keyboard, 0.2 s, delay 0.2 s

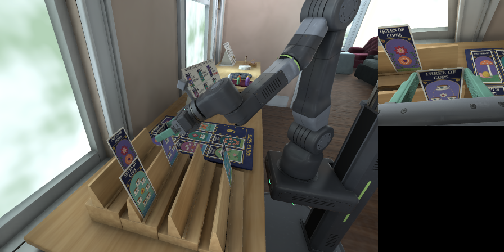R -78 300 517, -76 61 21, 26 -1 96, 80. Base. Camera 467, 0 48 88, 100 0 0

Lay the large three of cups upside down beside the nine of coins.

> d1 r6 w4 k1 x3
